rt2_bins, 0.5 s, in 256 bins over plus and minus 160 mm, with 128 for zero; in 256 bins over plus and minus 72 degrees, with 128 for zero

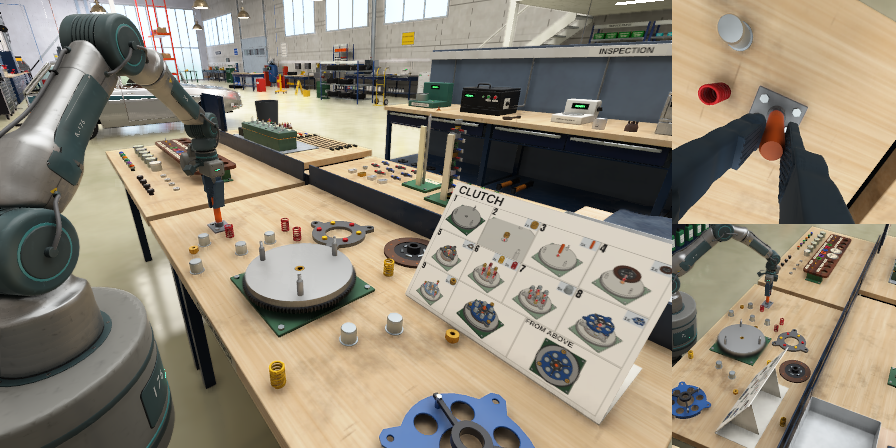R 290 570 82, 0 0 -100, -44 90 0, 21. Base. Camera 346 -557 494, 28 86 -42, 95 -31 -1

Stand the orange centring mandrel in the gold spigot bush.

0 130 123 146 128 128 128 254 128 128 128
